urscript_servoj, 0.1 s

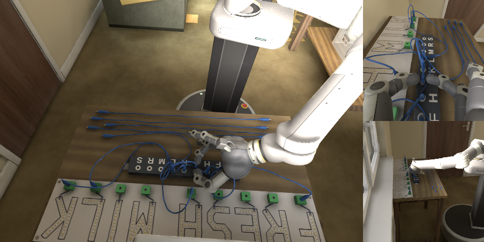R joints -70 87 -70 97 21 51 156, 642 15 55, 23 -75 -62, -96 -29 -1, 13, tips 0 -20 159, 30 101 173, 0 16 161, -30 101 174. Torso joints 768. Base. Camera 892 53 645, -54 -19 -82, -35 94 2
servoj([-1.2178, 1.5156, -1.2250, 1.6910, 0.3652, 0.8911, 2.7216])
rq_move(233)
set_thumb([0.000, -0.020, 0.159])
set_index([0.030, 0.101, 0.173])
set_middle([0.000, 0.016, 0.161])
set_ring([-0.030, 0.101, 0.174])
set_torso([0.768])
set_base([0.000, 0.000, 0.0000])

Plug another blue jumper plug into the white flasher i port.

servoj([-1.2139, 1.5157, -1.2248, 1.6916, 0.3678, 0.8852, 2.7201])
rq_move(230)
set_thumb([0.000, -0.021, 0.158])
set_index([0.030, 0.118, 0.163])
set_middle([0.000, 0.018, 0.160])
set_ring([-0.030, 0.119, 0.162])
set_base([0.000, 0.000, 0.0002])
